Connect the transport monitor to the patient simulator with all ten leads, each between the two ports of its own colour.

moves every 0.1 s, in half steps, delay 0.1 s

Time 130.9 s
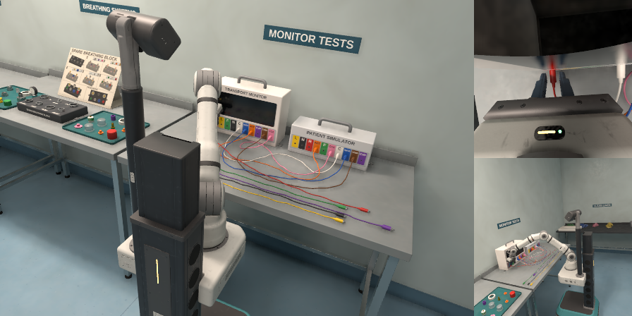C528 R481671660518591539591500458025e479589550

R498460475500504500500
R514456453500508500500
R533464434500514500500
R555474423500520500500
R566482419498522501500
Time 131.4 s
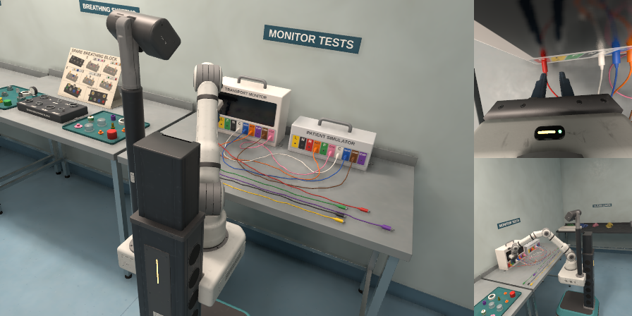C528 R484662651520590538588500453025e480580541

R574488419498524501500
R576490418500524500500
R576492418499524498500
R577494420497524499500
R577496422498524501500
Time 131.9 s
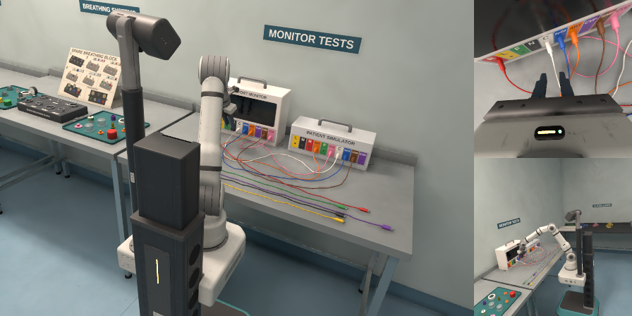C528 R503659629527590533576501435025e486570525

R577498422500524500500
R577498422499524498500
R577498422497524499500
R578500424498524501500
R578500424500522500500
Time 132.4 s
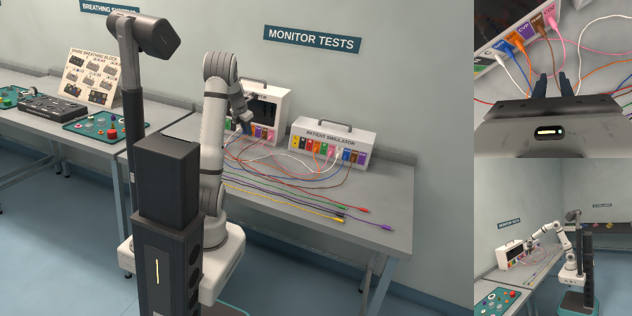C528 R525659608534591525559500419025e491564511

R578502424499522498500
R579502421499524498500
R580504423500524500500
R578502424500524500500
R578504424498524501500
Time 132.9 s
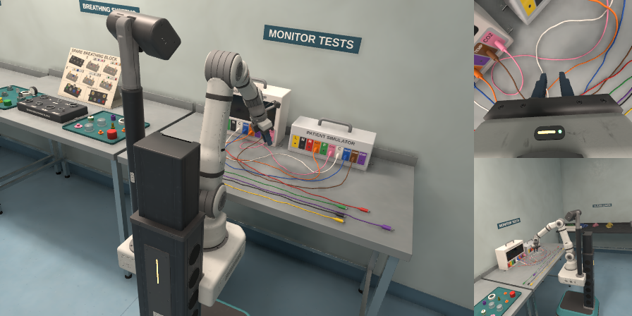C528 R546659587538591518541501409025e494562501

R578504424497524499500
R579506426499524498500
R579506426499524498500
R580506423500524500500
R581508425500522500500
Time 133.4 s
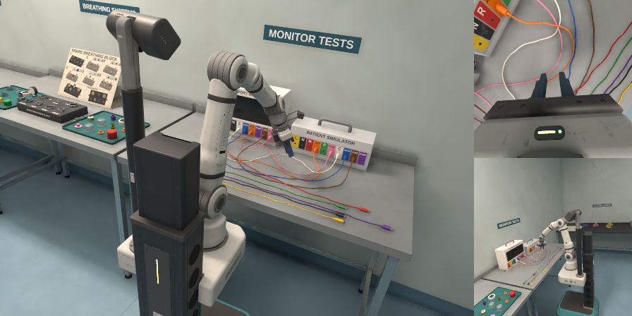C528 R568661566541591508519500402025e497561496

R579508426499524498500
R579508426497524499500
R579508426498524501500
R581510425500524500500
R579512426499524498500
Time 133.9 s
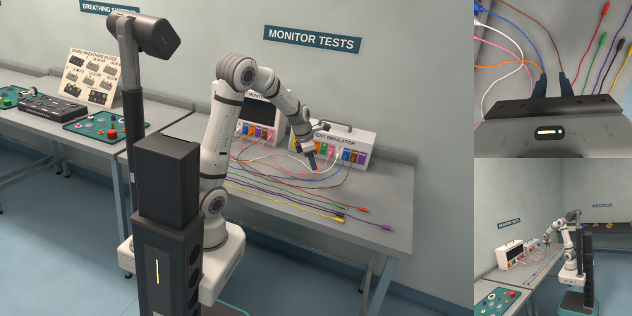C528 R590663545542591499497500400025e504562495

R579514426499522498500
R579514428499522498500
R579516428499524498500
R579518428500524500500
R576522431500522500500
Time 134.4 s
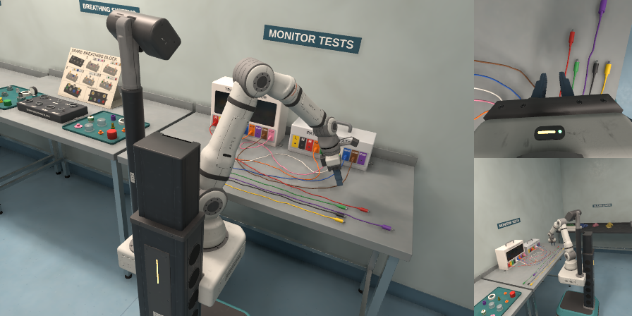C528 R611667525541591490475501403025e517565495

R569524435497522499500
R558526445497520499500
R541530463499514498500
R524526477499508498500
R511512490500504500500
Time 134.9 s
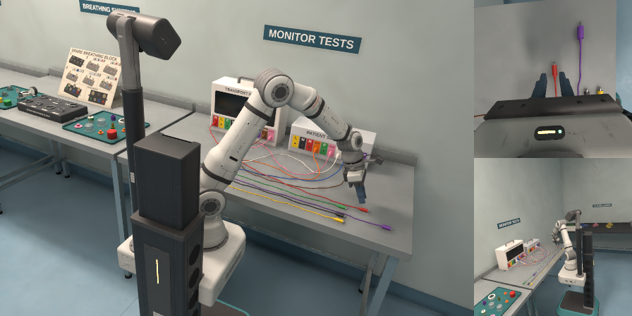C528 R628674509538591482458500409025e532571494

hold
hold
R500514500
R502530499
R502532499
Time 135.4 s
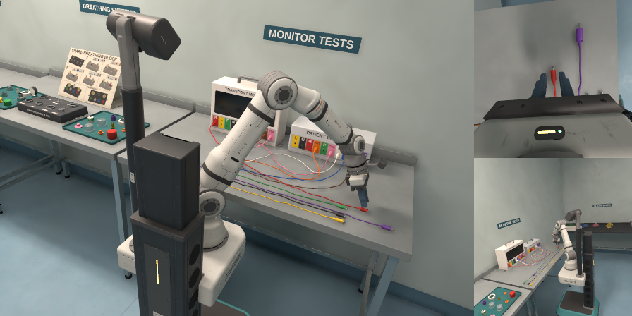C528 R630677508538591482456500410025e534573495

R500524500
R500514500
R500508500
hold
hold
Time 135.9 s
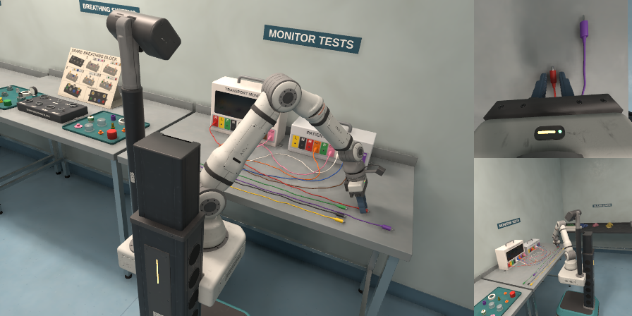C528 R630682508538591482456500410025e537574495

R500502500500500500475
hold
hold
hold
hold
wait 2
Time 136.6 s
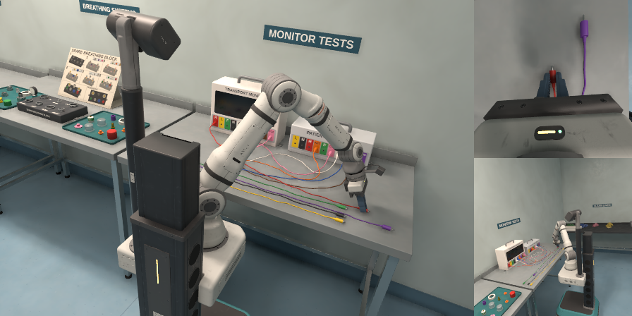C528 R630682508538591482456501410011e537574495

hold
R497482505500490500500
R494460513500478500500
R483444531500470500500
R474444549500464500500
R464452564500462500500
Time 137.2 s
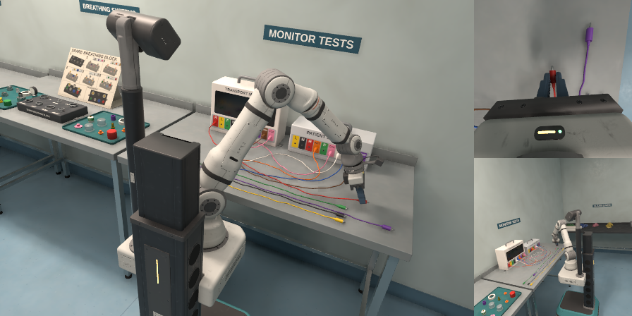C528 R627674513541591489473500404011e531571494

R459460573500462500500
R457468580500462500500
R455474580501462502500
R454480583501462502500
R454486585503462501500
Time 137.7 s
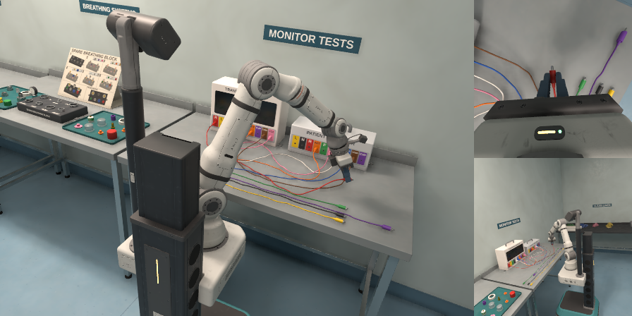C528 R616664533542591503509500400011e520566495

R457488586502462499500
R457492586500460500500
R455496587501460502500
R457498586501462502500
R459500587502462499500
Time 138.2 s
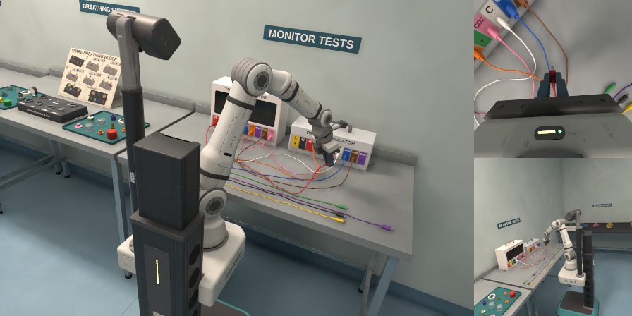C528 R603662557538591518544500410011e515565499

R460504589502462499500
R462508590501462502500
R466510589501462502500
R471514590502462499500
R474518588502462499500
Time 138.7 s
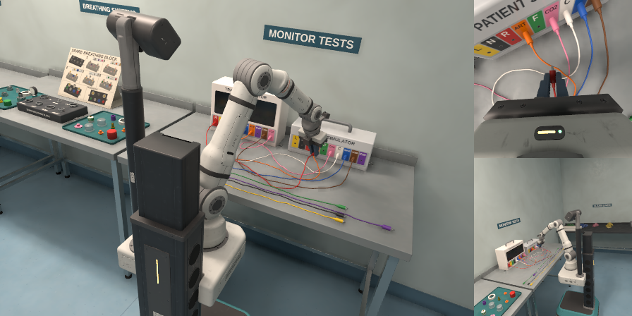C528 R593664581529591531573500431011e516567506

R483522582501464502500
R490524573501468502500
R500524557502474499500
R505520540502482499500
R504512520500490500500
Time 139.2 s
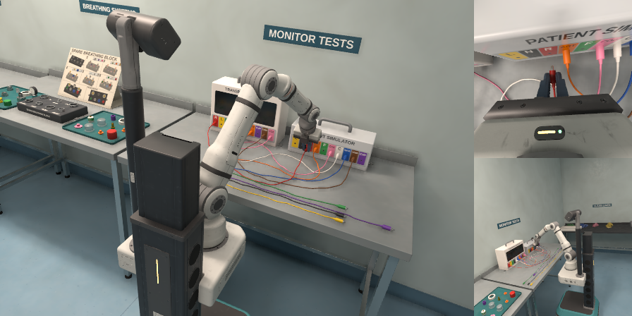C528 R590670600519591538589500455011e522574517

hold
hold
R500498500
R501500502
R505500509
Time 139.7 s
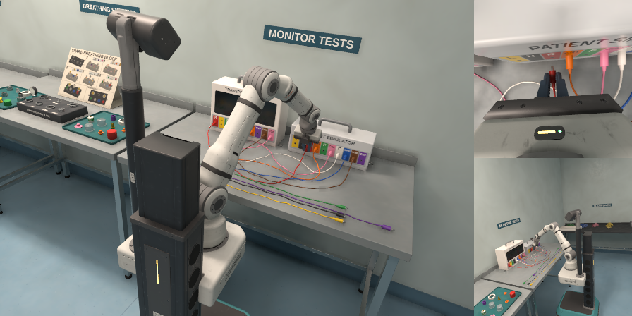C528 R591671602518591538591500458011e524576519

R510500518
R510500518
R507498515
R506498511
R506500511
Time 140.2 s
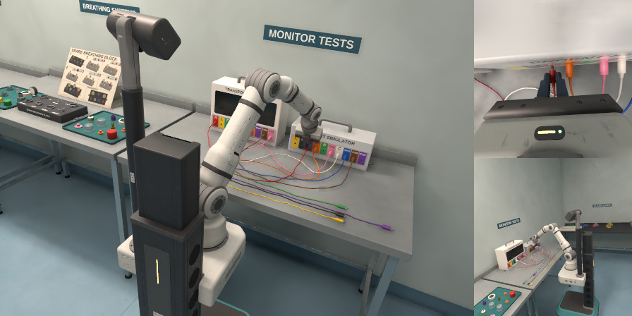C528 R593671606518591538591500458011e526578522

R506498513
R507498515
R508498516
R508498516
R507498515
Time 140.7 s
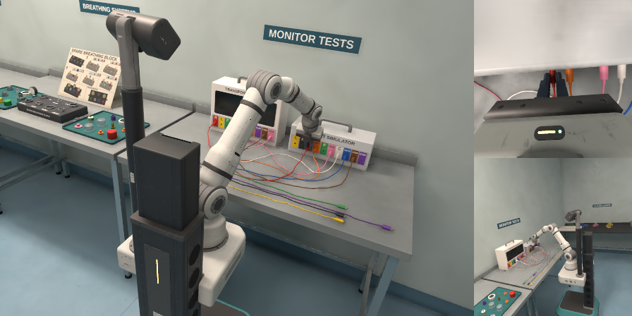C528 R594671608517591537591500458011e527579524

R504498513
R502498506
R497498499
R497498497
hold
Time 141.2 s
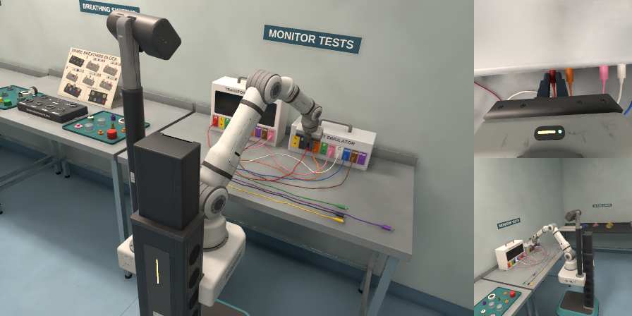C528 R594671608518591538591500458011e527579523

hold
R500498500500500500500
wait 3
R499498498500500500514
hold
hold
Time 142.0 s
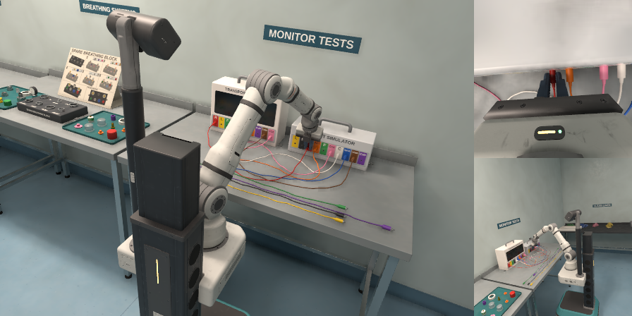C528 R594671608518591538591500458011e527579523

hold
hold
hold
R497494499
R495476491
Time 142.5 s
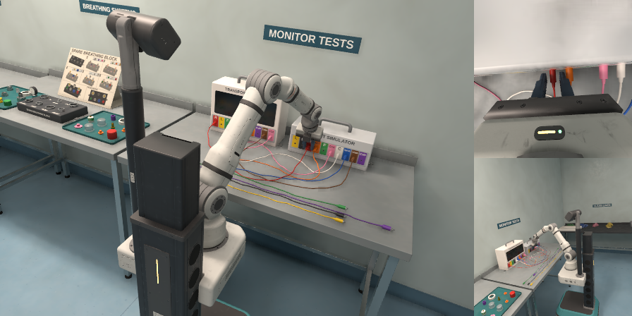C528 R594671608518591538591500458025e526579523

R492460477500504500500
R493456460502514499500
R497462446500522500500
R503470432500530500500
R508478422500536500500
